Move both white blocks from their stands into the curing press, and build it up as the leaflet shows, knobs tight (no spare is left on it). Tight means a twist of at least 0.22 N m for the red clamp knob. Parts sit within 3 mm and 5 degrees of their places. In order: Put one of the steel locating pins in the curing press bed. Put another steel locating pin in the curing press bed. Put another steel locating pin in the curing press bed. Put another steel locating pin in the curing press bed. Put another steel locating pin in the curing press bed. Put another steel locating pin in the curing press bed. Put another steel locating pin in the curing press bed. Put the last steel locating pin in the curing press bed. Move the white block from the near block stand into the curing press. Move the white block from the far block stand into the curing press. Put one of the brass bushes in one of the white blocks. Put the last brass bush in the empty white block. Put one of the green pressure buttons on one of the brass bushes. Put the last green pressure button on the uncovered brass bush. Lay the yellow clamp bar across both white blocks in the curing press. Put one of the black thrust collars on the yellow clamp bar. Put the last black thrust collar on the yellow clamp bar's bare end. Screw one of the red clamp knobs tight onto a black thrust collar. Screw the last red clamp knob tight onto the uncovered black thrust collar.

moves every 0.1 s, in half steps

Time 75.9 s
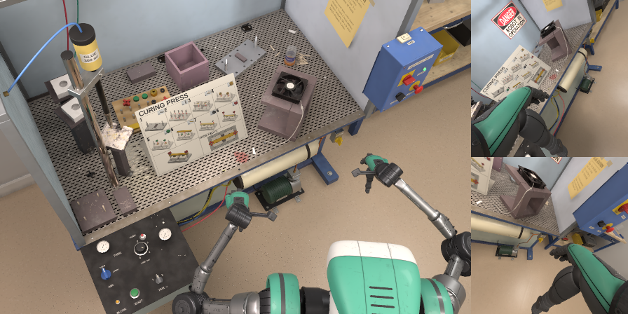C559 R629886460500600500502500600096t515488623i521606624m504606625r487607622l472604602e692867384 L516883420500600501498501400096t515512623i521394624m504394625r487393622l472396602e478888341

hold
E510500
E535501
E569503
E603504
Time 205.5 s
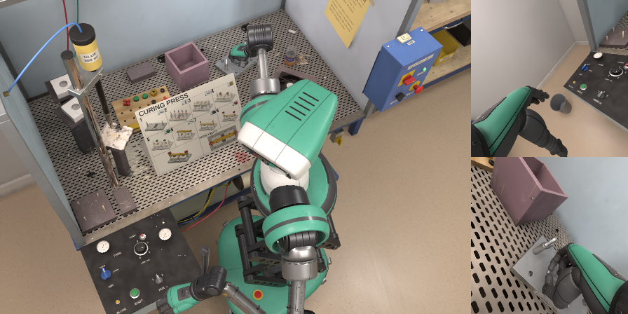C559 R515932628503600507418499558000t517536606i518557608m506544566r490541559l479540554e530820560 L470876342499600500598501518096t515512623i521394624m504394625r487393622l472396602e557880320

R494494479469508522500
R492494478469508522500
R492494478469506522500
R493498475470506524500
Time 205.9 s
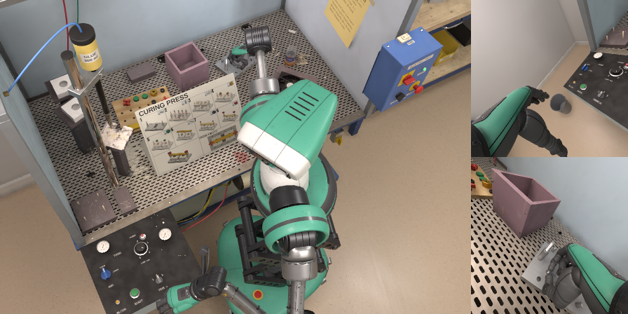C559 R513931623488598486421499562000t517536606i518557608m506544567r490541560l479540554e530824561 L470876342499600500598501518096t515512623i521394624m504394625r487393622l472396602e557880320

R494498479470508524500
R495500481470508524500
R497500484472508525500
R497502487473508524500
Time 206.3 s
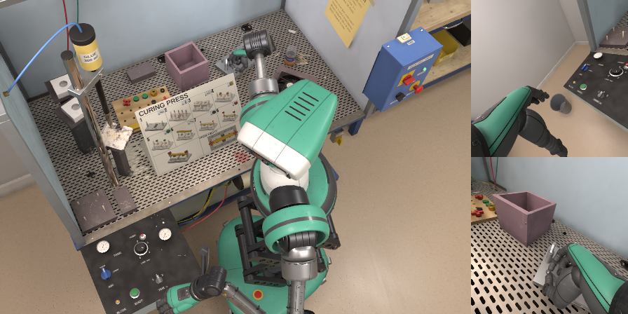C559 R511930618470590468425499566000t517536606i518557608m506544567r490541560l479540554e529831563 L470876342499600500598501518096t515512623i521394624m504394625r487393622l472396602e557880320

R499502493473506524500
R500504497473506524500
R500504497479504519500t501502499i501497498
Rt501503499i501496498
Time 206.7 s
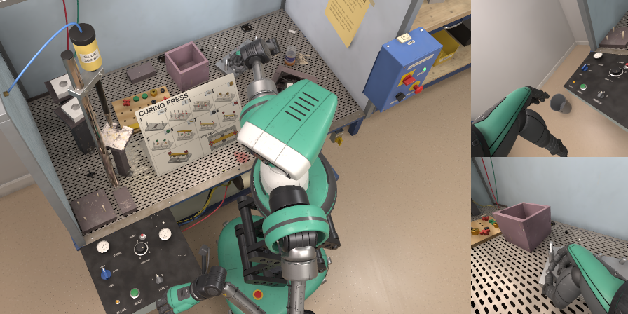C559 R510931616456577454428499569000t517536606i519556608m506544567r490541560l479540554e528844563 L470876342499600500598501518096t515512623i521394624m504394625r487393622l472396602e557880320

Rt500501500i500498499m500500499
Rt500502499m500499500
hold
Ri500497499m500500501
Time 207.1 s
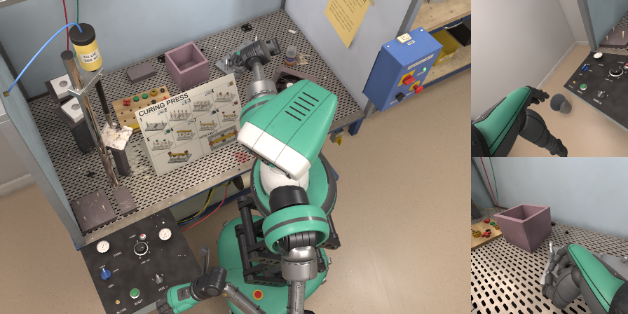C559 R510931616455576454428499569000t518536606i519556608m507544567r490541560l479540554e528845563 L470876342499600500598501518096t515512623i521394624m504394625r487393622l472396602e557880320

hold
R501500502498500501500
R503502503498500504500r500500501
R504504505495500507500
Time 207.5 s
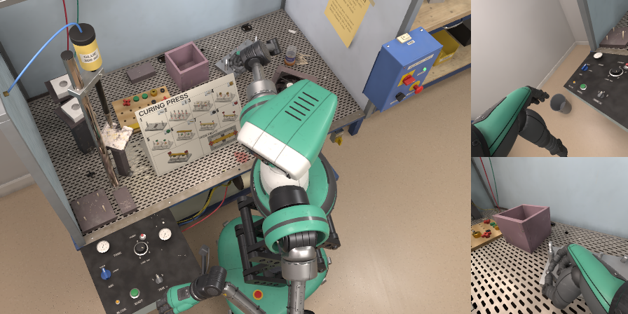C559 R510931617454576454428499569000t517535606i519556608m507544568r490541560l479540554e528846563 L470876342499600500598501518096t515512623i521394624m504394625r487393622l472396602e557880320

R503508503493500508500
R503508503492500506500
R503508500494500505500e515526496
R503504500495500504500
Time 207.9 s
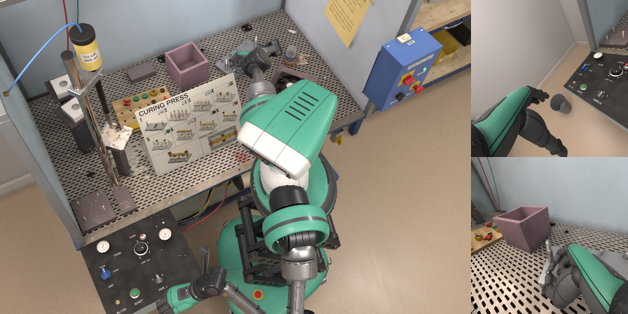C559 R511932617451571450428499569000t517535606i519556608m507544568r490541560l479540554e530854562 L470876342499600500598501518096t515512623i521394624m504394625r487393622l472396602e557880320

R504502502
R503502503
R505500506
R507502505
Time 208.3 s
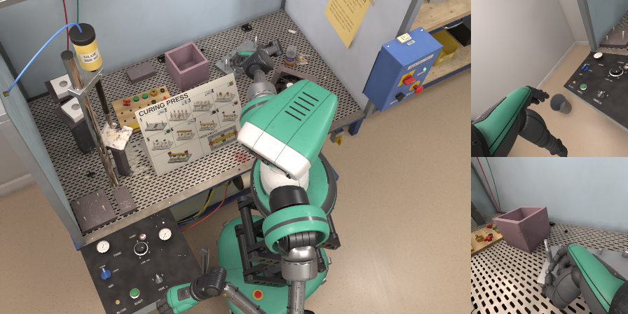C559 R511932618450570449428499569000t518535606i518556608m507544568r490541560l479540554e532856561 L470876342499600500598501518096t515512623i521394624m504394625r487393622l472396602e557880320

R505502503
R504502505
R504500505502502499500t500501500
R504502505503502497500t500501500i500499500
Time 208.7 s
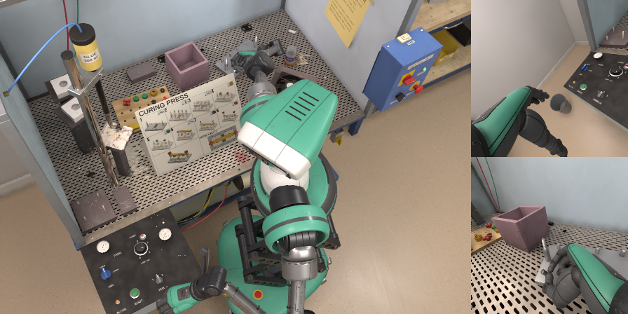C559 R513933619450570450428499570000t518538605i519554607m507544568r490541560l479540554e533858561 L470876342499600500598501518096t515512623i521394624m504394625r487393622l472396602e557880320

R503502503505500496500t500501501i500498501m500500507r500499506l500499505
Rt500504501i500497501
hold
Rt500504500
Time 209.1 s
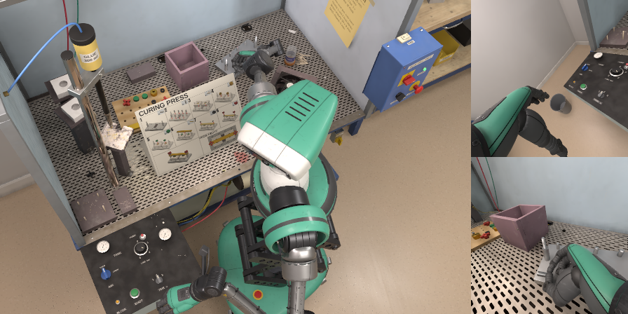C559 R513933619451573451428499570000t518540607i519552609m507544574r490540566l479539559e532857561 L470876342499600500598501518096t515512623i521394624m504394625r487393622l472396602e557880320

Rt500502498i501497498m500500499r500500499
Rt500502498i501496498m500500497r500500497l500501499
Rl500500498
Rm500500497r500500497l500500498
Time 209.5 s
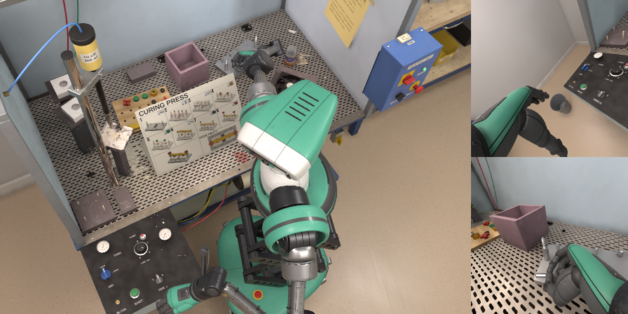C559 R513933619451573452428499570000t517540606i519551608m507544572r490540564l480539557e532857561 L470876342499600500598501518096t515512623i521394624m504394625r487393622l472396602e557880320

Rm500500497r500500497l499501498
R503484500r500501498
R503446500
R500412500m500500499
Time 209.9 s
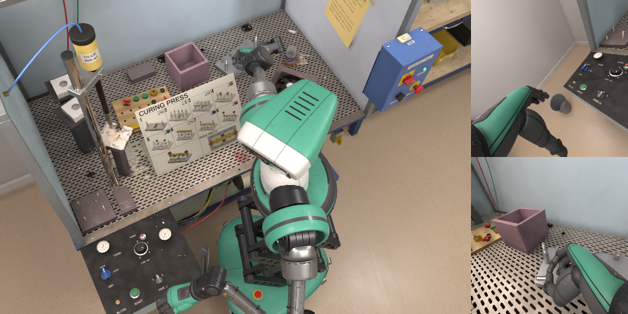C559 R513929619451572451428499570000t517540606i519551608m507544569r490541561l479540555e531853562 L470876342499600500598501518096t515512623i521394624m504394625r487393622l472396602e557880320

R499398498i500498498r500500499
R499416498t500502499
R499454498
R500486500
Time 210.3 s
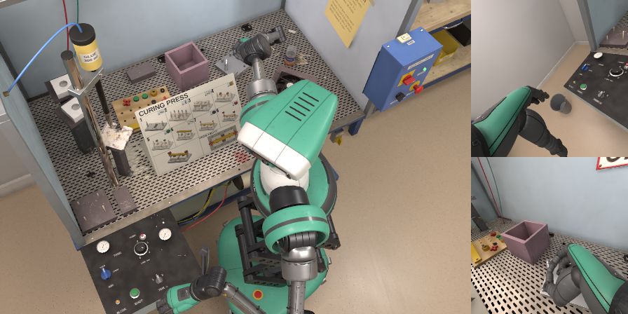C559 R513913619451573451428499570000t517540606i519551608m507544568r490541560l478540555e528837563 L470876342499600500598501518096t515512623i521394624m504394625r487393622l472396602e557879320

R500500500
Rt500501499
Ri500499499
Rt501498503i500502503
Rt500488512i497519515m500500501r499500501
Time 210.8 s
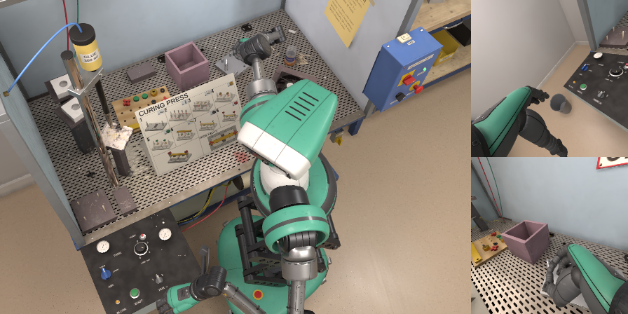C559 R513913619451572451428499570000t517539607i519552608m507544568r490541560l478540555e528837563 L470876342499600500598501518096t515512623i521394624m504394625r487393622l472396602e557880320

Rt498466518i495540518m500500502r500500502l501500501
Rt496456514i497548510m499500505r500501503l500500502
Rt499466505m499500505r500501503
Rt500482498i501514497r500500502l500500502
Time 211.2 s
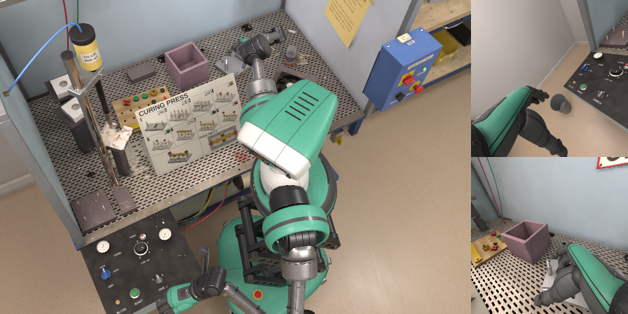C559 R513913619451572451428499570062t515496625i515602625m506544573r490542563l478540557e528837563 L470876342499600500598501518096t515512623i521394624m504394625r487393622l472396602e557880320

Rt500492498i500504499r500500502
Rr500499501l500500501
Rr500499501l500499501
R500500500502500499500t500506501i500498501r500499501l501499502
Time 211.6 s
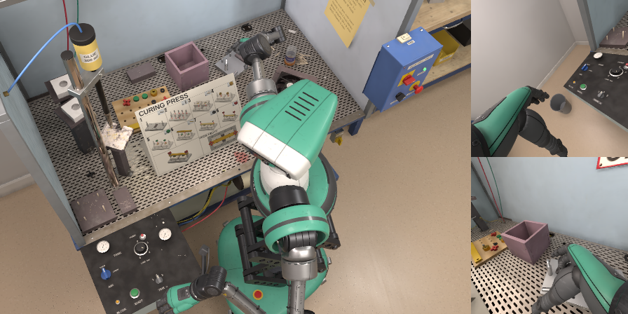C559 R513913619451572451428499570072t515488623i515605624m506544574r490541565l478540558e528838563 L470876342499600500598501518096t515512623i521394624m504394625r487393622l472396602e557880320

R503500495511498491500t500512501i500492501
R508500488523496484500t500515501i500489502
R511504481529496479500t500512500i500489500
R511510481531494478500t500512500e479440486
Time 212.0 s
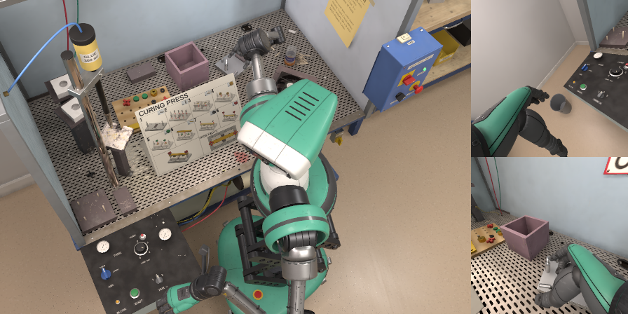C559 R515914617459582460427496568049t515504624i515592627m506544574r490540566l479539560e526828562 L470876342499600500598501518096t515512623i521394624m504394625r487393622l472396602e557880320

R508516481530494476500t500513500i500498498
R507520484530494476500t500513500i500495499
R501522486531494478500t500511500i500489500
R498524488531494478500t500509500i500488500
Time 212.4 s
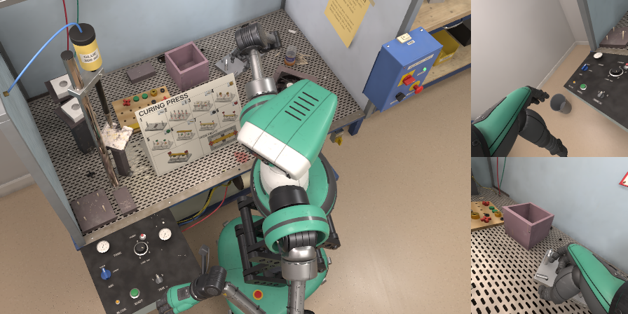C559 R516918615473593475424495565033t515517625i515587625m506544574r490540566l479539560e522818559 L470876342499600500598501518096t515512623i521394624m504394625r487393622l472396602e557880320

R495526491530494476500t500508500i500488500
R497526493530494476500t500508500i500488500
R493526495531494478500t500502500i500488500
R489524496531494478500t500503500i500495500
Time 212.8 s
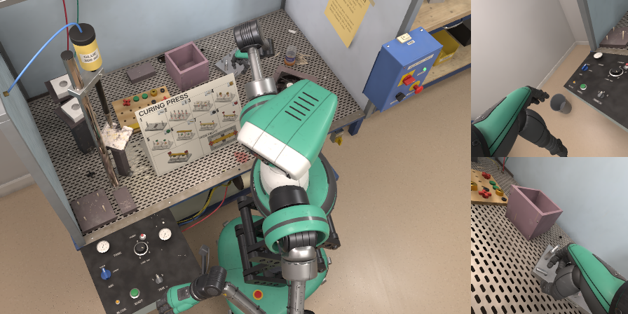C559 R516924614491600498420494560014t515527625i515569626m506544574r490540566l479539560e521813556 L470876342499600500598501518096t515512623i521394624m504394625r487393622l472396602e557880320

R486522499531494478500t500503500i500494500
R484516503529494479500t500503499i500496499l500500499
R484514505526494479500t500501500i500498500
R485510507525494480500t500502499i500498499
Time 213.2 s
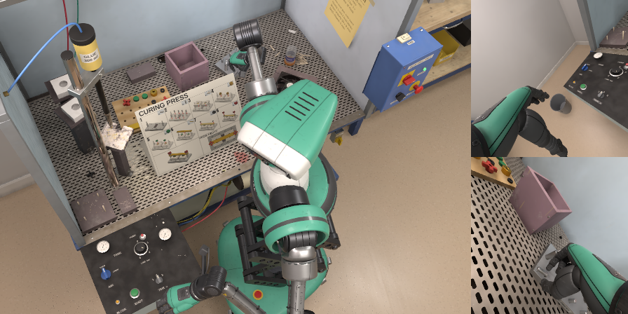C559 R514928615505598518417495555009t515530624i516564625m506544574r490540566l479539559e519810555 L470876342499600500598501518096t515512623i521394624m504394625r487393622l472396602e557880320

R488506504519496485500t500505499i500495499m500500498r500500498l500500498
R494502502512498490500t500501500i500499500m501500500r499500500l500500501
Rt500503499i500497499m500500499r500500499l500500499
Rt500497501i500502501m500500501r500500501l500500501
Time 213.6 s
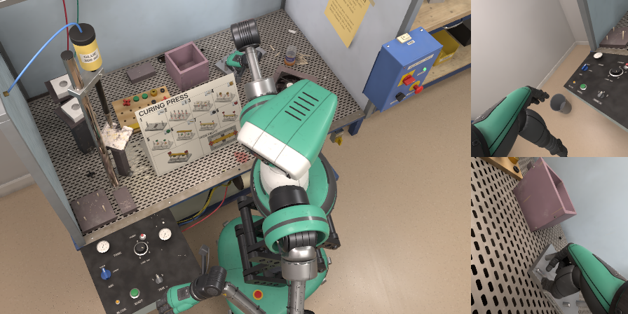C559 R512929616513595527416496553005t515533624i516562625m506544573r490540565l479539559e517810554 L470876342499600500598501518096t515512623i521394624m504394625r487393622l472396602e557880320

Rt500498501
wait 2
R498506501
R497514503
R497516503
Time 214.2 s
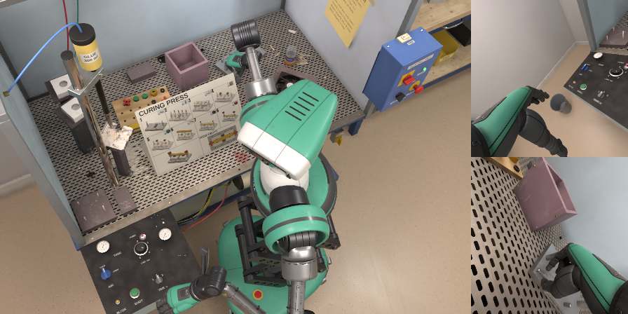C559 R512930616513595527416496553008t515531625i516563626m506544574r490540566l479539559e518811555 L470876342499600500598501518096t515512623i521394624m504394625r487393622l472396602e557880320

R497512503
R498508501
R499506498
Ri499500500
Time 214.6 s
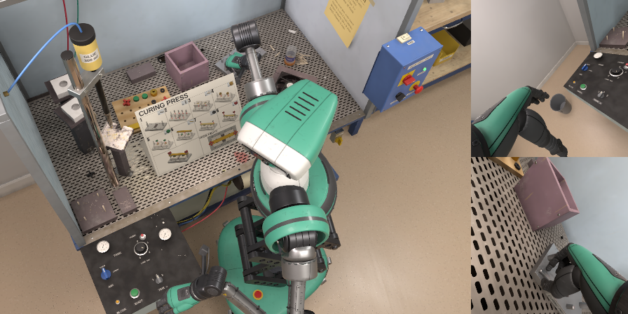C559 R512932617513595528416496553008t515531625i516563626m506544574r490540566l479539559e518812555 L470876342499600500598501518096t515512623i521394624m504394625r487393622l472396602e557880320

R502504499500500500500
hold
Rt500506500i500495500
Ri501495500
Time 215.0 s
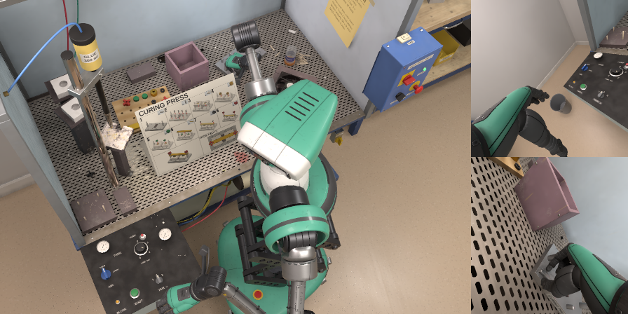C559 R511932616512595528415495553005t515533625i515562626m506544574r490540566l479539559e518812556 L470876342499600500598501518096t515512623i521394624m504394625r487393622l472396602e557880320

Rt500506500i501494500
Rt500504498i501493498
Rt500505498i501493498m500500497r500500498l500500498
Rr500500497
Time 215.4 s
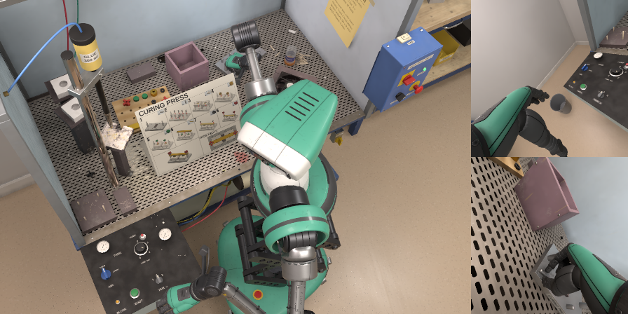C559 R512932616512595528416495553001t515536624i516559626m506544572r490540565l479539558e518812556 L470876342499600500598501518096t515512623i521394624m504394625r487393622l472396602e557880320

R502504499m500500497r500500497l501500497
R500504497500502500500m500500497r500500497
R498504494500504500500
R492504491499504498500r500501498l500501499
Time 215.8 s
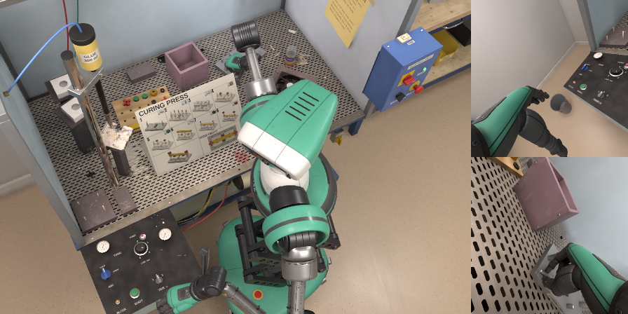C559 R511932616513595528416495555000t514536624i516558625m506544569r490540562l479539556e518812555 L470876342499600500598501518096t515512623i521394624m504394625r487393622l472396602e557880320

R490504488499506498500
R489504486499508498500
R488504489
R491504492498504501500
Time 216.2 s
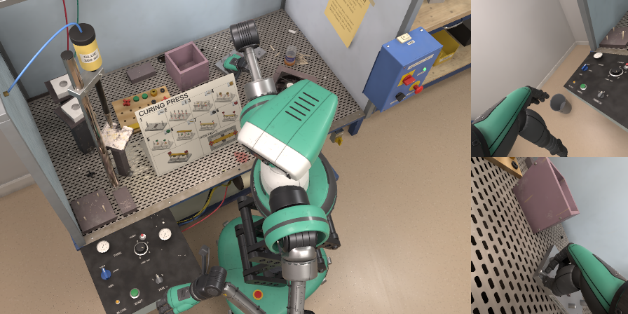C559 R510932614515595527419496558000t514537624i516557625m506544569r490541561l479540555e517811554 L470876342499600500598501518096t515512623i521394624m504394625r487393622l472396602e557880320

R495504494
R496504495500502500500
hold
hold
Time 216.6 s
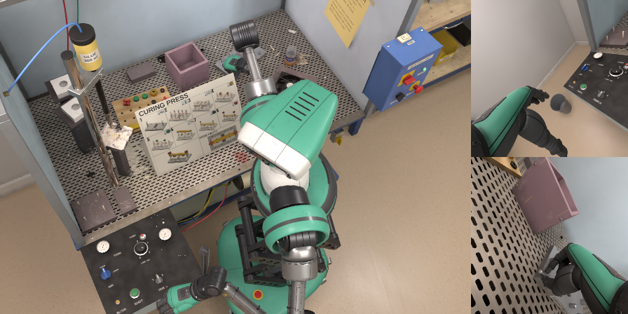C559 R509932614515595528420495559000t514537624i516557625m506544569r490541561l479540555e516811554 L470876342499600500598501518096t515512623i521394624m504394625r487393622l472396602e557880320

hold
R497502497497502500500
R497502497497504500500t502504499m500500499
hold
R497502497500502500500t502503500i500499500
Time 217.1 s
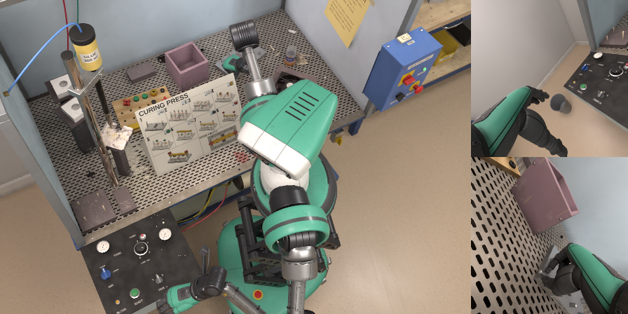C559 R509932613515595526421496561000t514537624i516557625m506544568r490541561l479540555e516810554 L470876342499600500598501518096t515512623i521394624m504394625r487393622l472396602e557880320

Rt500501500m500500501
Rt500499500i500501500
Rt500498500i500501500
Rt500498500i500502500
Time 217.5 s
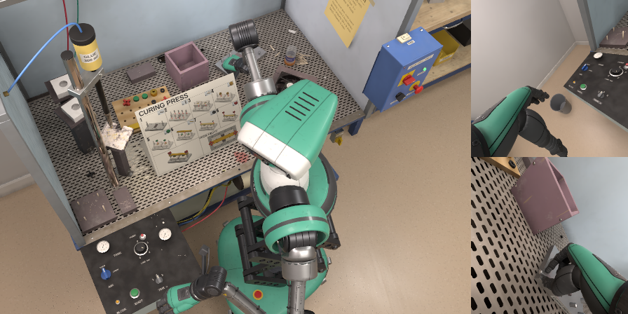C559 R509932613516595527421496561000t514535624i516557625m506544569r490541561l479540555e516810554 L470876342499600500598501518096t515512623i521394624m504394625r487393622l472396602e557880320

Rt500497500i499503500
Ri499504500
Ri499505500
hold
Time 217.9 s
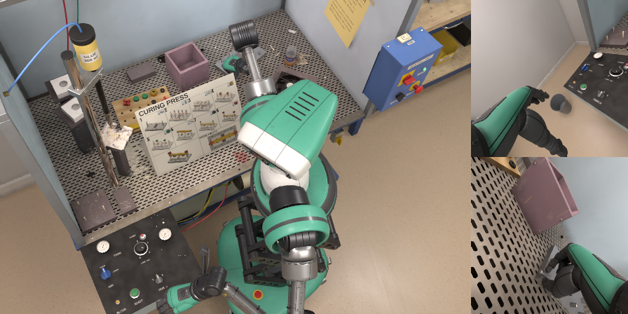C559 R509932613516595526421496561004t514532624i516559624m506544569r490541561l479540555e516810554 L470876342499600500598501518096t515512623i521394624m504394625r487393622l472396602e557880320

R500500500i499504501
R500500500i499504501
R497498497
R494498492
R493498488
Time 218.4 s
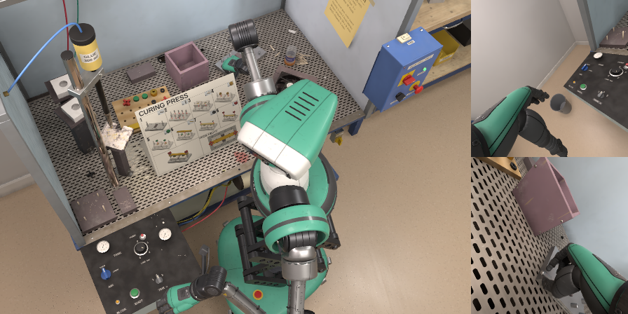C559 R508932612515595526421496561006t514532624i515563625m506544569r490541561l479540555e515810554 L470876342499600500598501518096t515512623i521394624m504394625r487393622l472396602e557880320

R493498485i500499500m500500501r500500501l500500501
R496498488t501499500i500499500m500500502r500500502l500500502
R497498493m500500502
Rt501499500m500500502r500500502l500500502
